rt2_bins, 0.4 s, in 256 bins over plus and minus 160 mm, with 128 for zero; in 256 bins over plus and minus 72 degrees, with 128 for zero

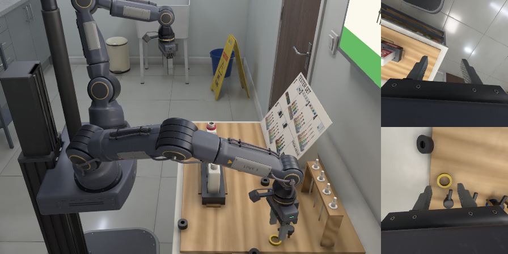R 618 -395 70, 0 0 -100, -13 99 0, 52. L 320 328 295, 0 0 -100, -23 97 0, 67. Base. Camera 292 -1119 907, 7 84 -53, 100 -9 0

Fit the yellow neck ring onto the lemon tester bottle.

0 128 129 126 128 128 128 134 128 128 128 128 128 128 99 128 128 128
